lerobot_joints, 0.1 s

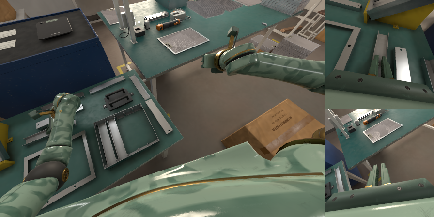R joints 54 73 -56 132 47 -83 -82, 524 -343 229, 80 -14 -58, -17 -99 0, 9. L joints 38 12 -11 64 10 -129 -35, 505 447 19, -15 78 -61, 98 19 0, 9. Torso joints 295. Base. Head -17 59. Camera 148 -20 565, 49 -15 -86, -30 -95 0
{"right_j1.pos": 54.3, "right_j2.pos": 73.2, "right_j3.pos": -56.5, "right_j4.pos": 131.9, "right_j5.pos": 47.0, "right_j6.pos": -82.9, "right_j7.pos": -82.0, "right_grip.pos": 8, "left_j1.pos": 37.7, "left_j2.pos": 11.5, "left_j3.pos": -10.5, "left_j4.pos": 64.1, "left_j5.pos": 9.7, "left_j6.pos": -128.9, "left_j7.pos": -34.9, "left_grip.pos": 8, "t1.pos": 295.3, "forward.pos": 0.0, "left.pos": 0.0, "turn_left.pos": 0.0, "pan.pos": -17.3, "tilt.pos": 59.0}

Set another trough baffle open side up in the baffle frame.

{"right_j1.pos": 54.3, "right_j2.pos": 73.2, "right_j3.pos": -56.5, "right_j4.pos": 131.9, "right_j5.pos": 47.0, "right_j6.pos": -82.9, "right_j7.pos": -82.0, "right_grip.pos": 9, "left_j1.pos": 37.8, "left_j2.pos": 11.5, "left_j3.pos": -10.4, "left_j4.pos": 64.0, "left_j5.pos": 9.8, "left_j6.pos": -128.9, "left_j7.pos": -35.1, "left_grip.pos": 18, "t1.pos": 295.3, "forward.pos": 0.0, "left.pos": 0.1, "turn_left.pos": 0.0, "pan.pos": -17.3, "tilt.pos": 59.0}
